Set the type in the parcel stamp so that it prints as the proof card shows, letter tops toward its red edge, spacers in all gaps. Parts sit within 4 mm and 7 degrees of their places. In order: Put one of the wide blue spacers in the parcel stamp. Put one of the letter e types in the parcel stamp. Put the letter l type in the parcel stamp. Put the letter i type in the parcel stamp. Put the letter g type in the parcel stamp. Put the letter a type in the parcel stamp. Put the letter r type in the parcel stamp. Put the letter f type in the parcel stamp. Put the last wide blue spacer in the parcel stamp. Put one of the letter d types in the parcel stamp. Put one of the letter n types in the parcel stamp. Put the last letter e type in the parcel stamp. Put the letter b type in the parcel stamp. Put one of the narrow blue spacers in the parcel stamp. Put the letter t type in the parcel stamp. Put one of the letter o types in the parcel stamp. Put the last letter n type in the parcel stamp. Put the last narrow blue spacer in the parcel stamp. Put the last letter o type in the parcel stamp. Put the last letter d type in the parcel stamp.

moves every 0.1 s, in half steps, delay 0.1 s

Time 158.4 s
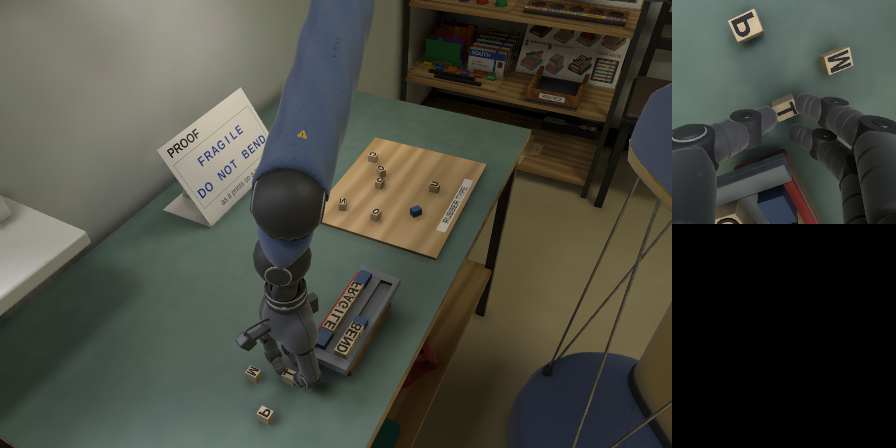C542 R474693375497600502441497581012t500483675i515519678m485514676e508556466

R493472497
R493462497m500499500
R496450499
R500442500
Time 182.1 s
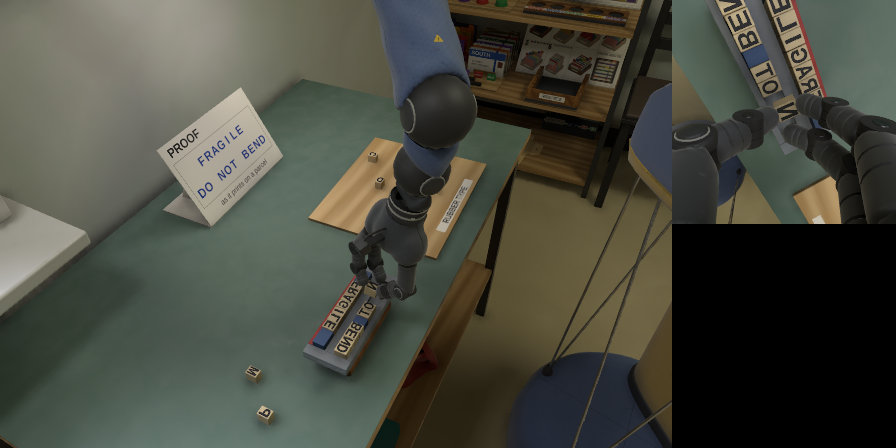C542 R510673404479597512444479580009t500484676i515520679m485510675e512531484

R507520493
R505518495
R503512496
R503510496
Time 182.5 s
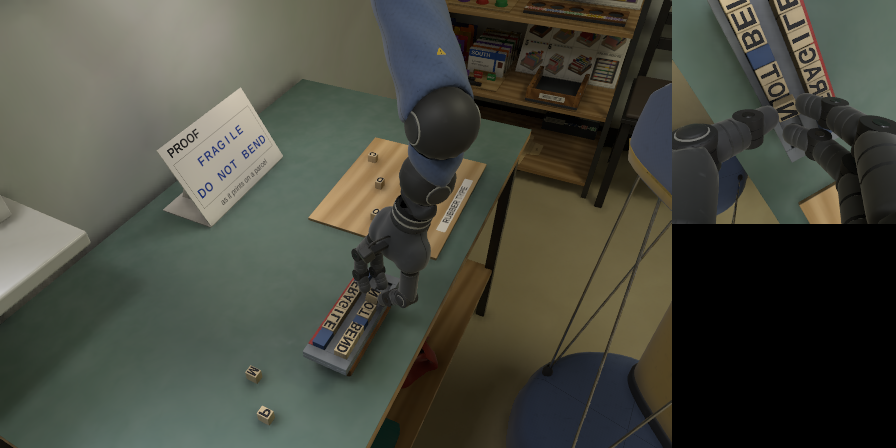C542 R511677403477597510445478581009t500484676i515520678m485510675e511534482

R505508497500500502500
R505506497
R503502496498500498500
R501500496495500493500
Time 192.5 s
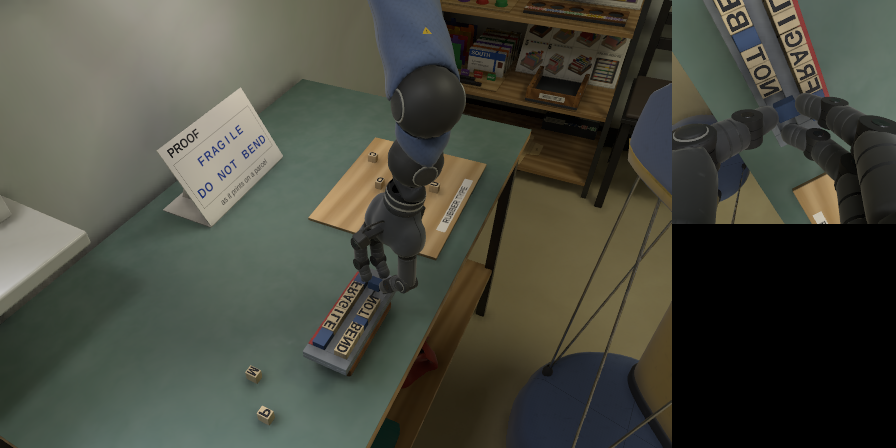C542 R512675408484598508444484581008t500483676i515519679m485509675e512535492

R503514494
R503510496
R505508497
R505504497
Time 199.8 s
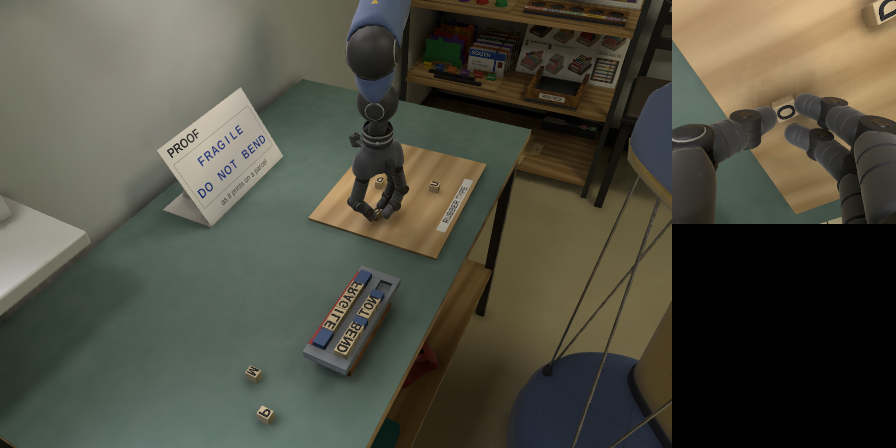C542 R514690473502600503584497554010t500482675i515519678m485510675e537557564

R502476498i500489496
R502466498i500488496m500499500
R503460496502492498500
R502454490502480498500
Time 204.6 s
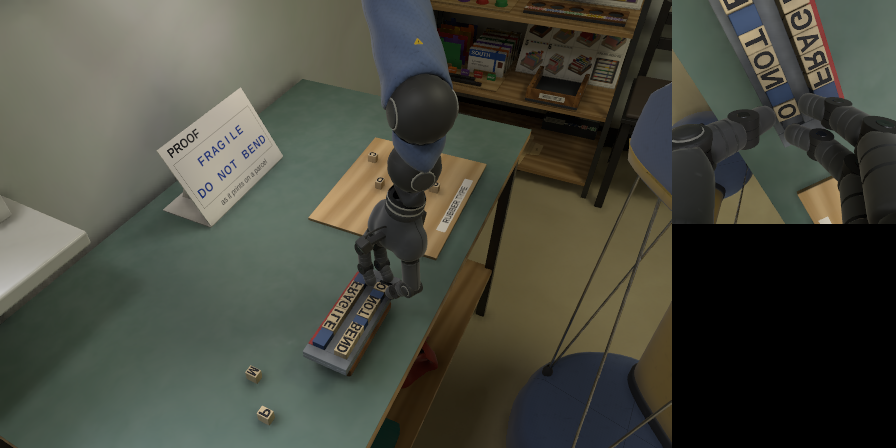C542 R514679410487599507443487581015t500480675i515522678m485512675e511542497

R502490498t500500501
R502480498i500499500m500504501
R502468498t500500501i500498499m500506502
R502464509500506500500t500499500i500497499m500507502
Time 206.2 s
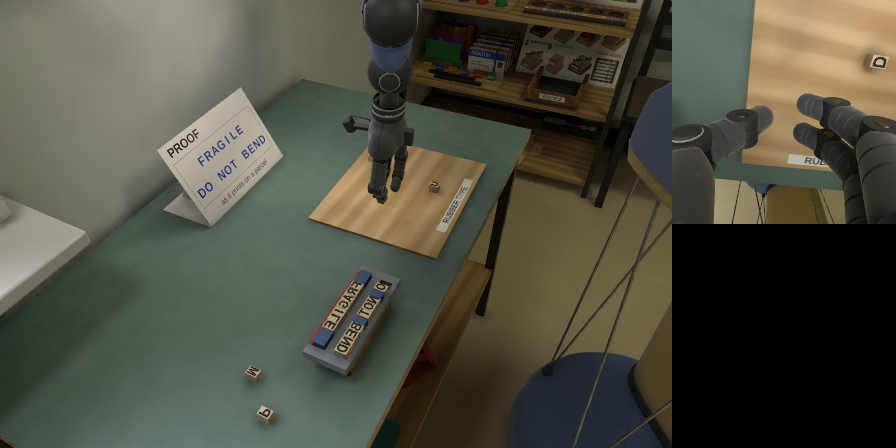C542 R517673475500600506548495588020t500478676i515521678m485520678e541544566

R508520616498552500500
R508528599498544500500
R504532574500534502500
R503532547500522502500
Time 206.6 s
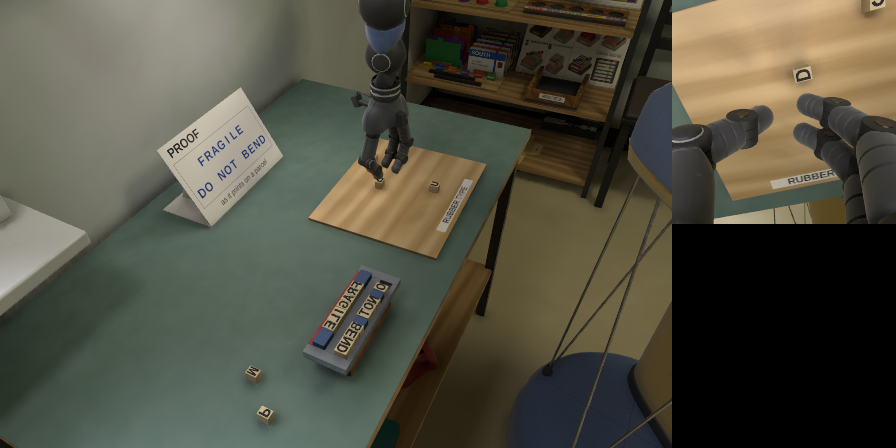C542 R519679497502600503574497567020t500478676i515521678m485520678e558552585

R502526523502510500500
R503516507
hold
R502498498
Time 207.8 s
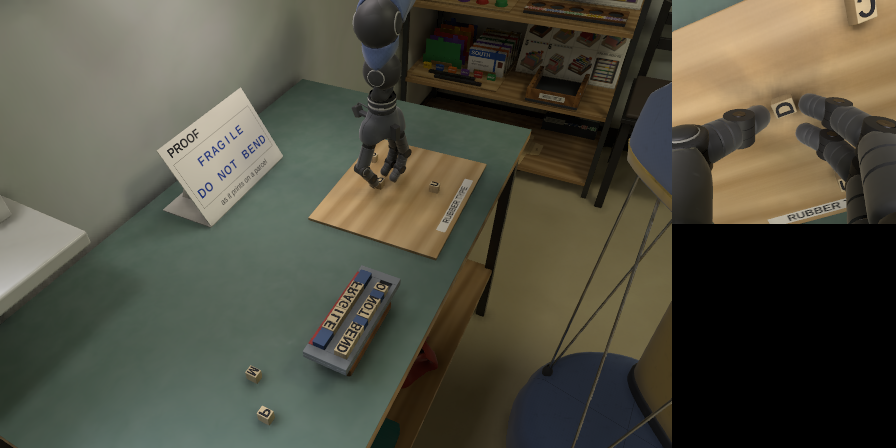C542 R518689501502600503577496563025t500476676i515523678m485523678e559557586

R502504498
hold
hold
Rt500504500i500495500m500496500
Rt500505500m500495500
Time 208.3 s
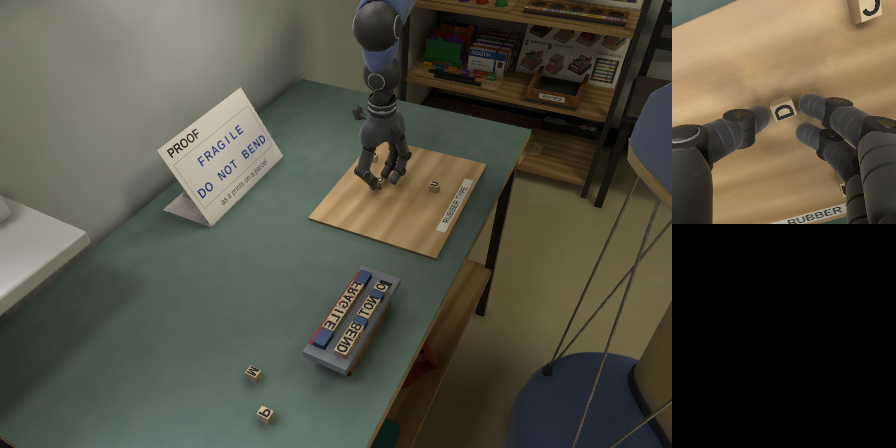C542 R518691501502600503577496563025t500476676i515523678m485523678e558557586

Ri500495500m500495500
Rt500505500i500495500m500495500
Rt500502499i500497499m500498499
Rt500506497i500494497m500496498
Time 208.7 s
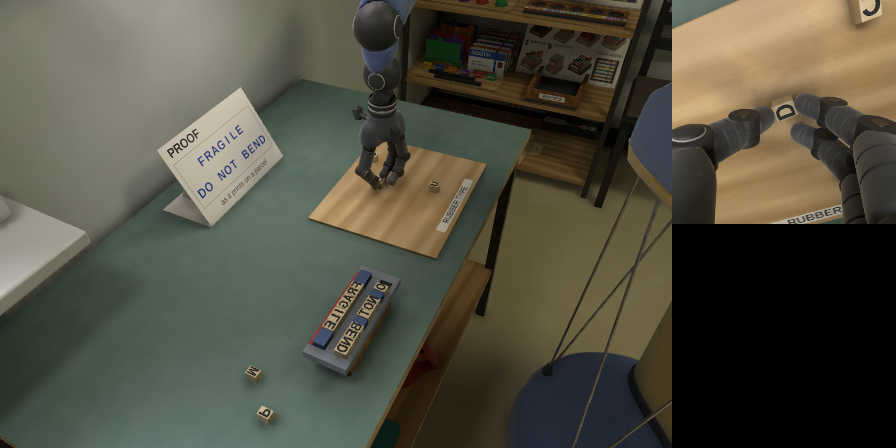C542 R518690501502600503577497563015t500480677i515519679m485516678e558557586

Rt500510496i500491496m500494497
Rt500510496
R502496498i500489497m500496499
R502490498i500488496m500497499
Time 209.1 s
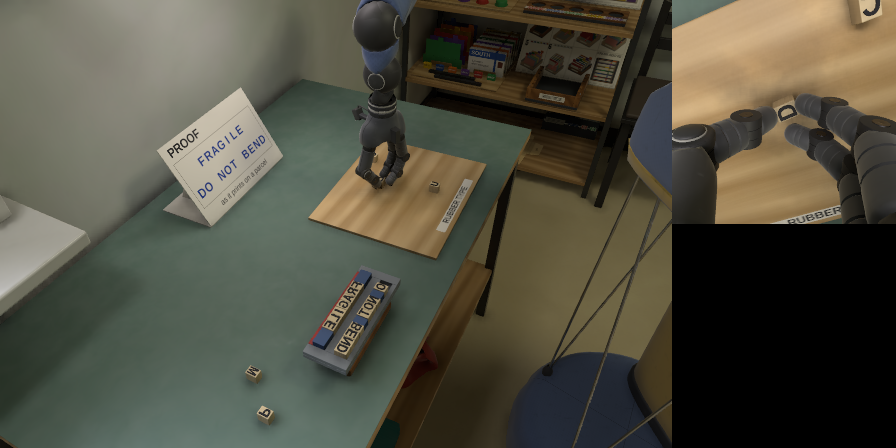C542 R518691501502600503577496563010t500483675i515519678m485511675e558557586

R502482498
R502472498
R503462496500498500500
R504454491502488500500
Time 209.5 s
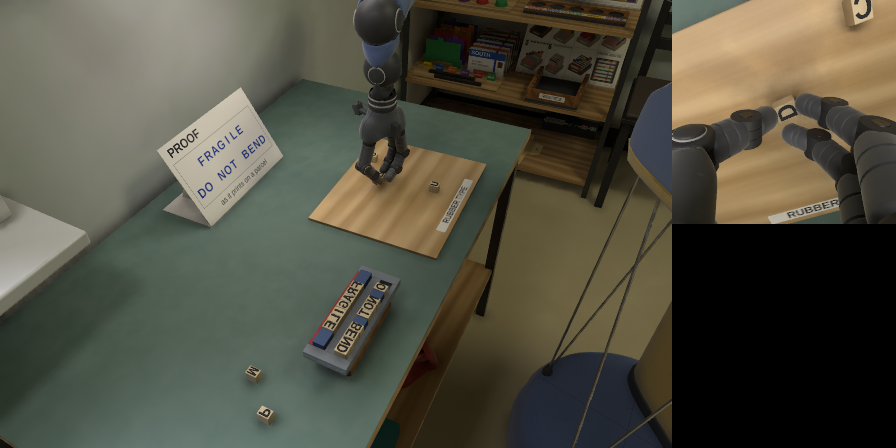C542 R518687501502600503577497563009t500483675i515519678m485509675e559556586

R502448478504478499500e487472485
R501448451505466497500e462462462
R499448422507454497500e437456435
R499460398508446500500e418458409
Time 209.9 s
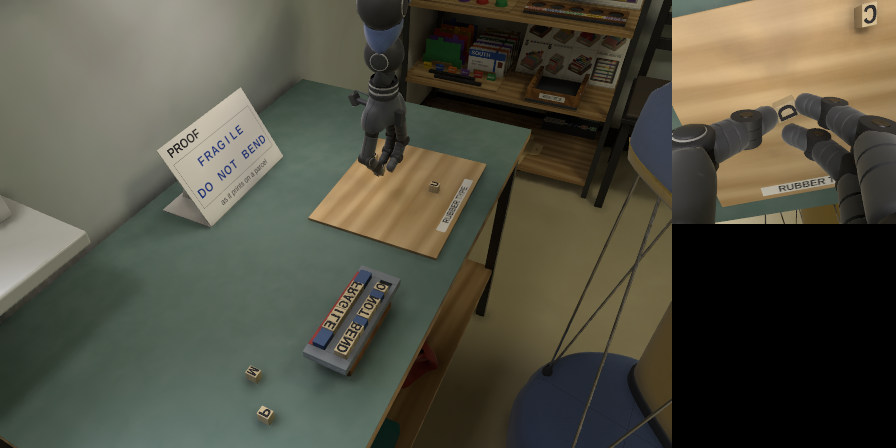C542 R517675492501600507559494580009t500483675i515519678m485509675e552548578

R500470384510442500500e407462389
R501480378510442500500e408466376
R503486378508442500500e417474372
R503492378508440502500e425480372
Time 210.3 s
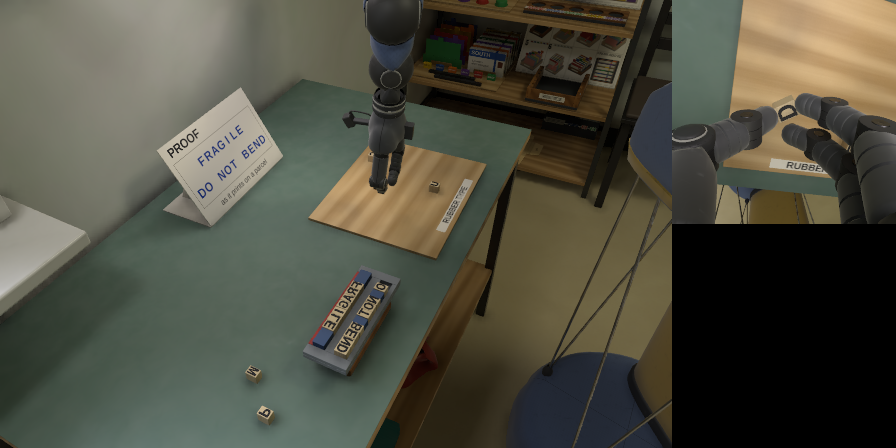C542 R517671470498599513526488596009t500483675i515519678m485509675e536541559

R502494374507438503500e432482367
R502498372507436505500e440488364
R502498372507438505500e450490368
R501496376505442507500e461496374
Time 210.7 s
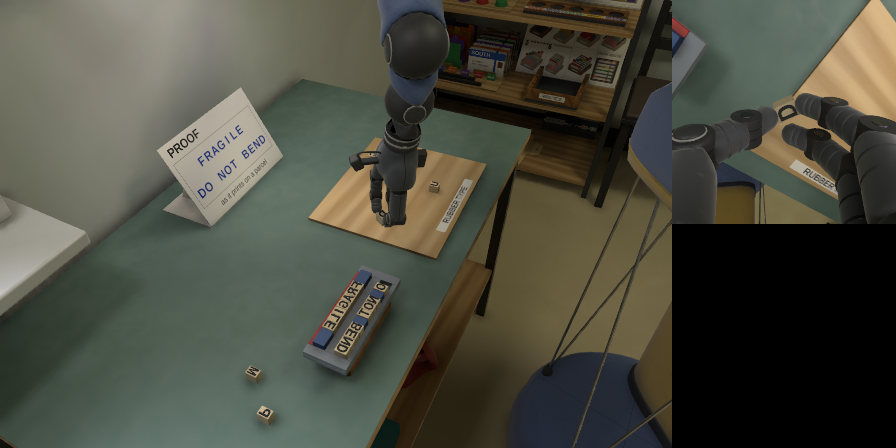C542 R517671443489598516480482596009t500483675i515519678m485509675e521536528

R502496384503448507500t500508498i500487495e472494389
R503500401501458504500e486476393
R501504421501468504500e495466409
R500506449499482504500e499480443
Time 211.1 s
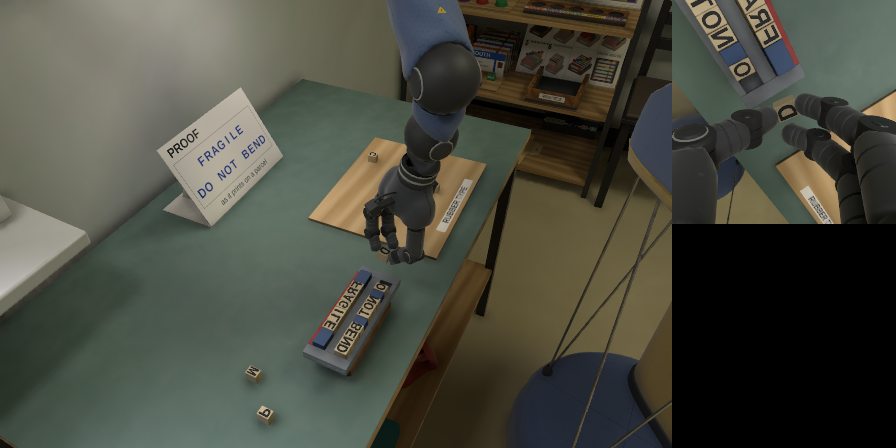C542 R516671420480597514449478583009t500483676i515519678m485509675e514532501

R503510474i500486495m500499500e496506477
R502508490
R501502496
R502498498500500500500
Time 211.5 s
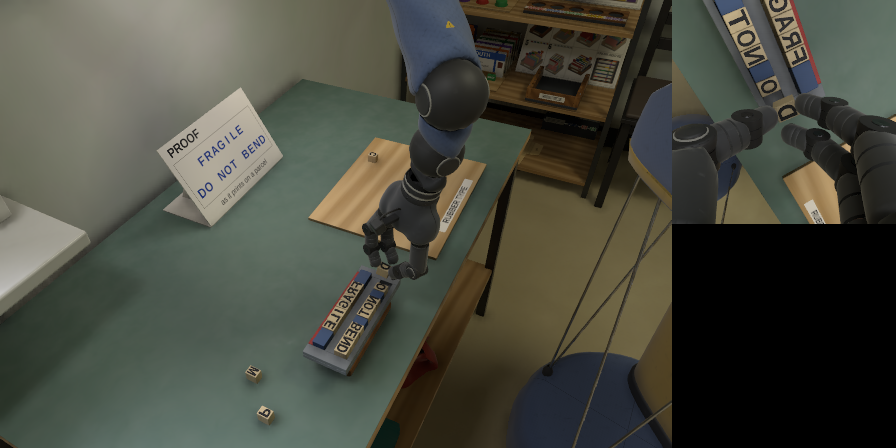C542 R516673415478597512445478580009t500483676i515519678m485508675e513530492

hold
R503498496
R503506494500500502500
R505516493
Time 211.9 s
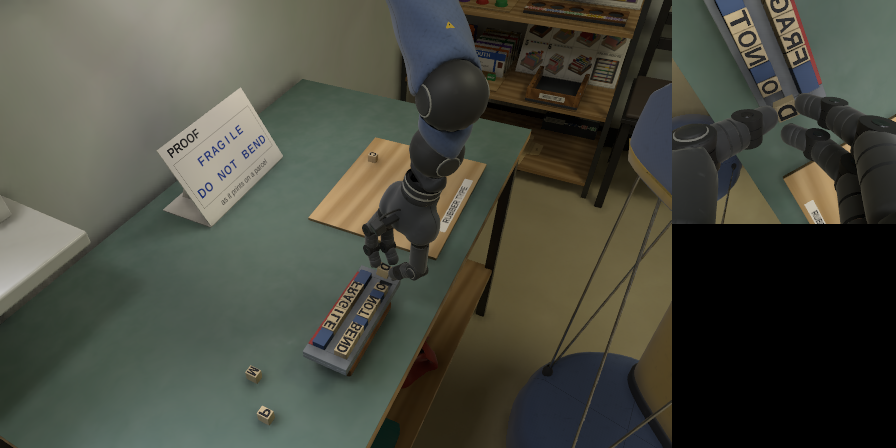C542 R516674414478597512445478580008t500483676i515519678m485508675e513531491

R505518493500500502500
R503514493
R503510494
R505508497
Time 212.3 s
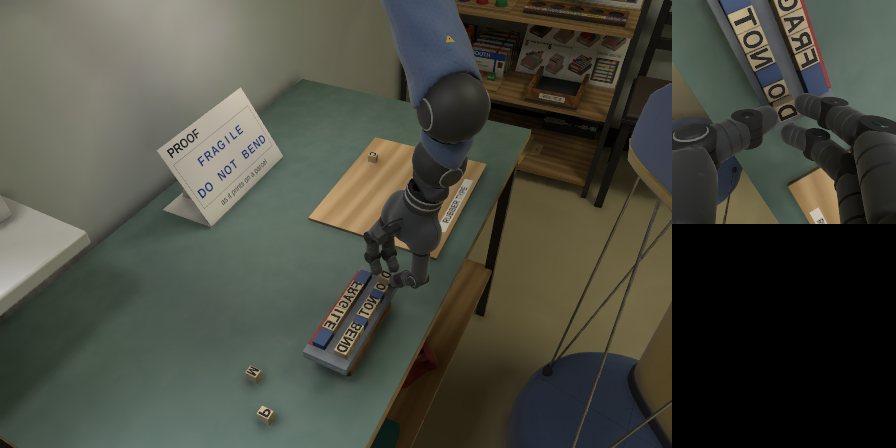C542 R516677413477597512445477580008t500483676i515519678m485508675e512533490

R505508497
R505508497
R502504498497500495500
R498500500494500489500
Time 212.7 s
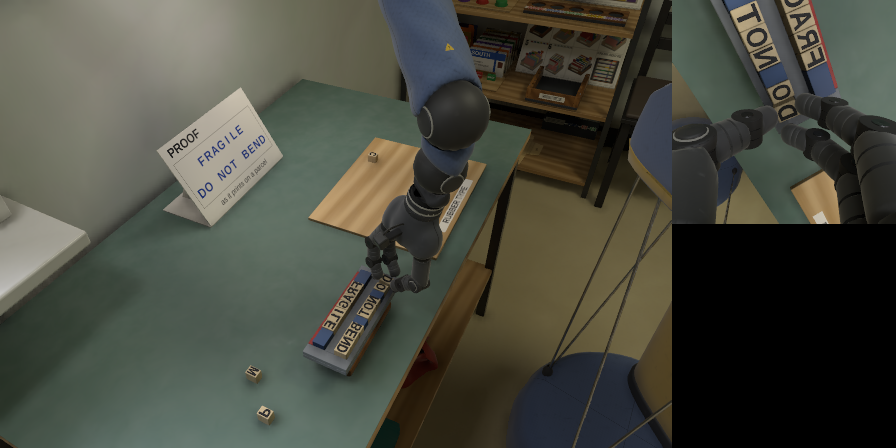C542 R517679413478597512445478580008t500483676i515519678m485508675e512535488

R495500503491500484500
R495500503491500484500
R498500502494500489500
hold
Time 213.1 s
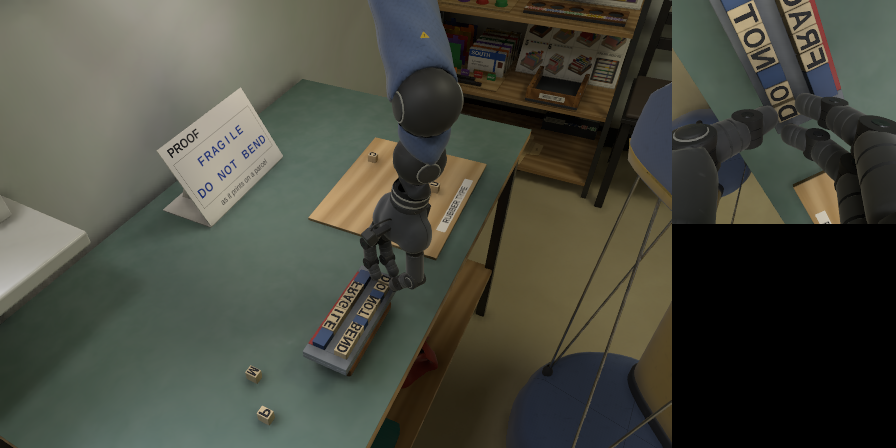C542 R516679414489599506443489581008t500483676i515519678m485508675e512538500

hold
R502498498500500500500t500505498i500491497
R502498498t500501500i500498500
Rt500499500i500501500m500501500
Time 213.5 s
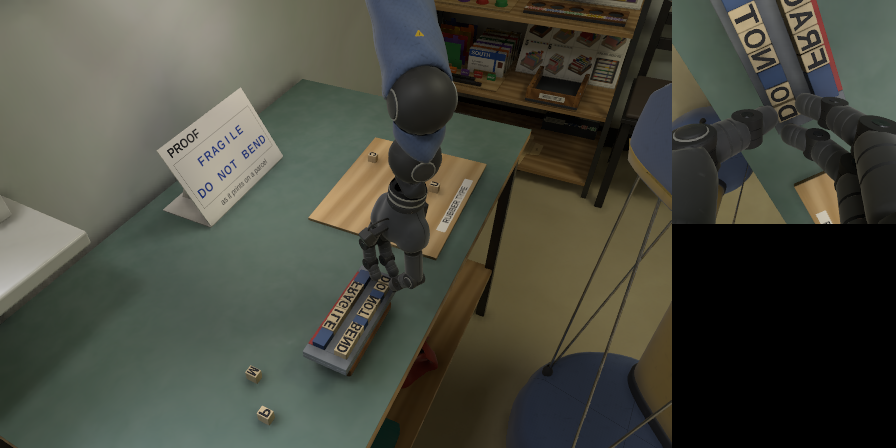C542 R516679413489599505443490581009t500483676i515520679m485508675e512538501

Rt500497500i500502500m500503500
Rt500497500i500502499m500504500
Rm500503500
hold
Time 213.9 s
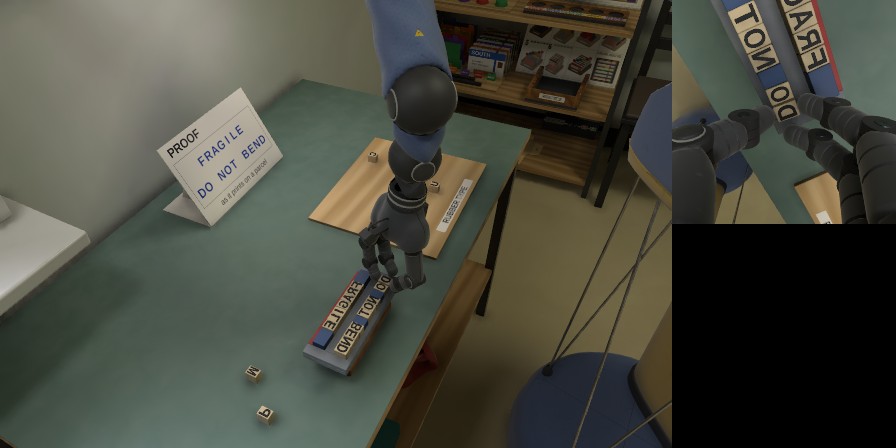C542 R516679413489599505443490581014t500480676i515522678m485511675e512538501

Ri500502500
R502496498
R502490498
R502482498
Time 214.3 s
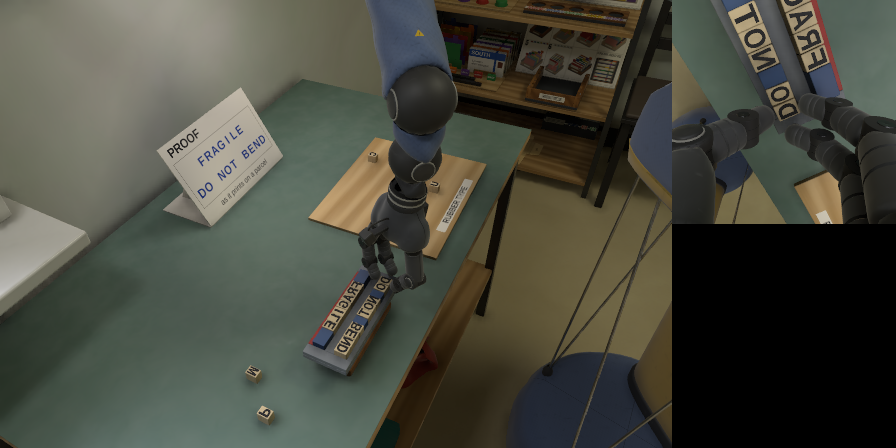C542 R516679413489599505443490581015t500480676i515523678m485512675e512538501

R502470498i500500501m500502501
R502460498t500499500i500498500m500505502
R500456498i500497500m500507503
R501454494500506500500m500506502e510468510
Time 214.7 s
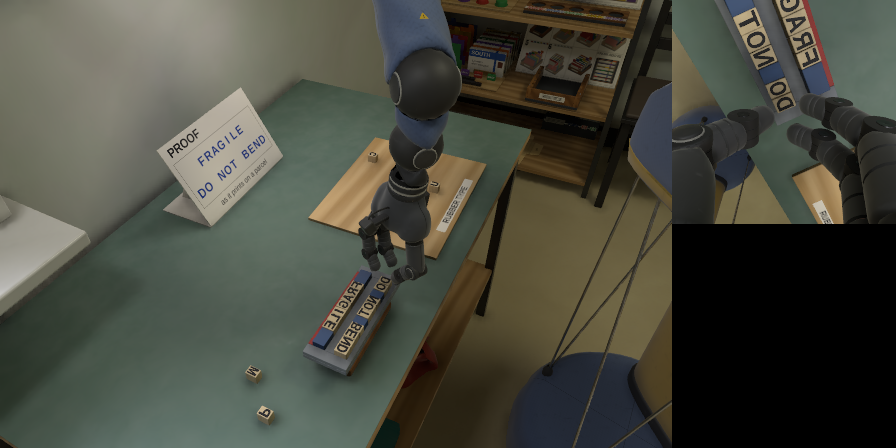C542 R516673414489599505443490581017t500479676i515523678m485515676e513534502

R500444490498520498500
R494430478499536496500m500502501
R488424465497552493500
R485430452495566493500
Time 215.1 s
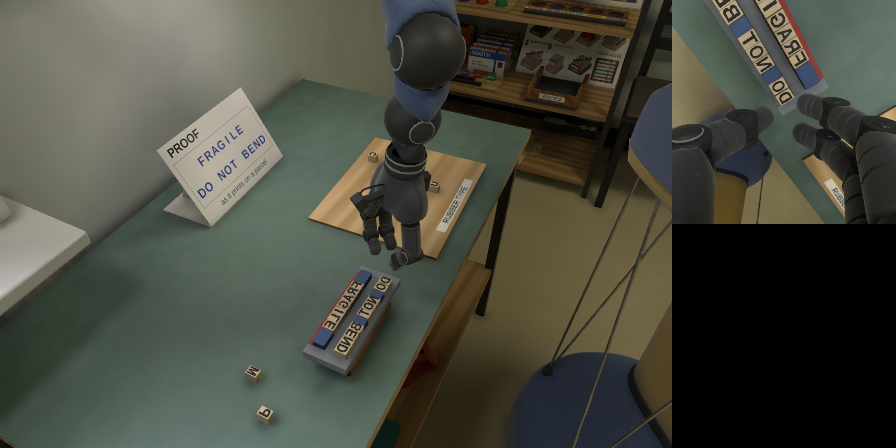C542 R515660411492600506459492591019t500479676i515521678m485520678e516527503

R481444439495578495500e497494473
R479464437493580495500e494504468
R481478441493576497500e495500471
R486490455494566499500e501488476
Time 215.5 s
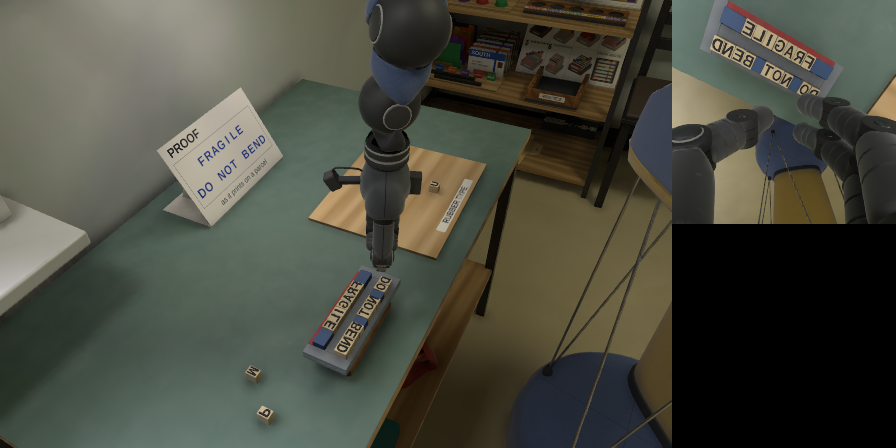C542 R511650398499600503514497599019t500479676i515521678m485520678e516525498

R492494470494552499500e501494486
R495496483496534499500e498504502
R500496492496516499500
R503498496
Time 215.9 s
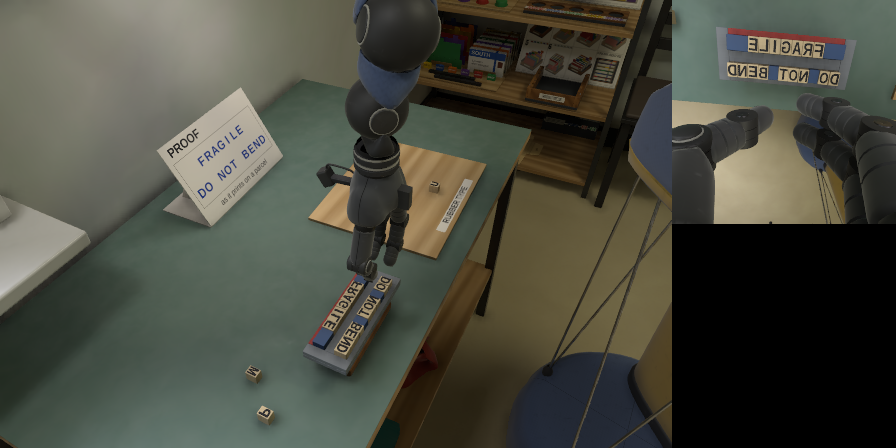C542 R509649393500600500546499589019t500479676i515521678m485520678e516523494

hold
hold
hold
hold
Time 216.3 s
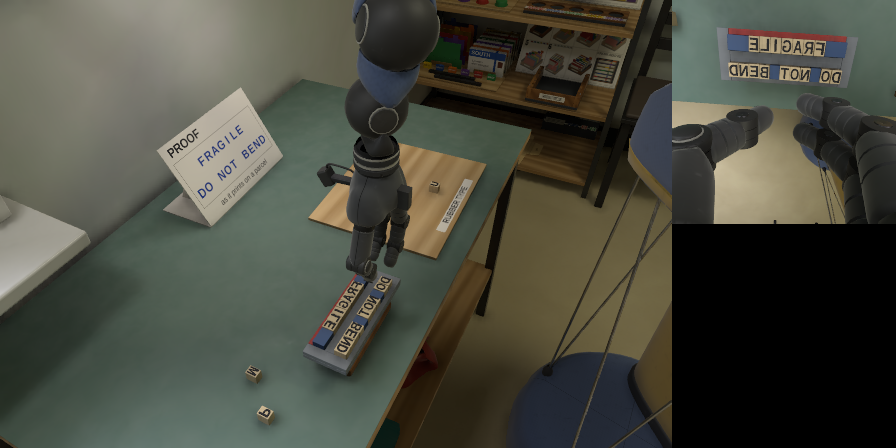C542 R509649393500600500547500589019t500479676i515521678m485520678e516523494

hold
hold
hold
hold
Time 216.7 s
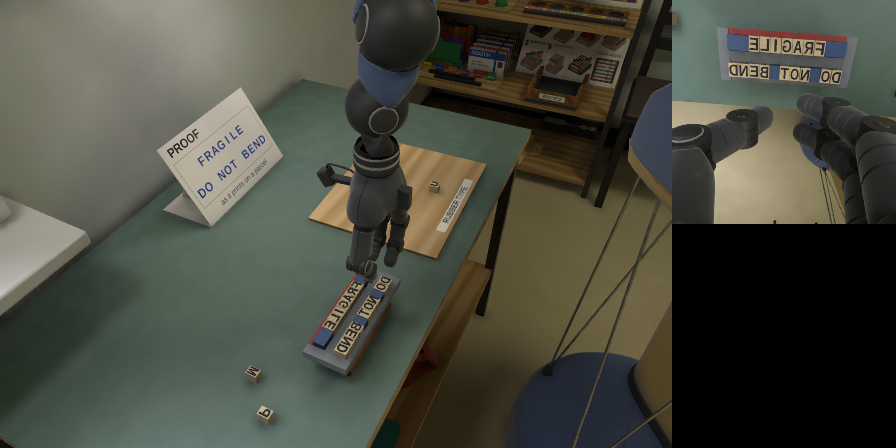C542 R509649393500600500546500589019t500479676i515521678m485520678e516523494

done
